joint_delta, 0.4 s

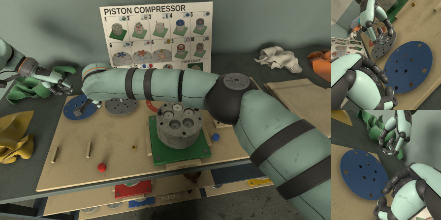R joints 105 5 -81 61 75 -55 62, 564 236 55, 9 8 -99, 72 68 12, 2, tips 15 29 91, 15 50 91, 5 36 63. L joints 76 62 -52 45 159 -108 -56, 612 358 54, 0 -12 -99, -5 99 -12, 2, tips 15 -29 90, 15 -50 91, 5 -37 62. Torso joints 155. Base. Head -1 37. Camera 207 1 460, 63 -1 -78, -2 -100 1

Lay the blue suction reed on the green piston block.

R489483479474486534495499t500500500i500500500m500499500 L464474564487451490496501t500500500i500500500 B500500500
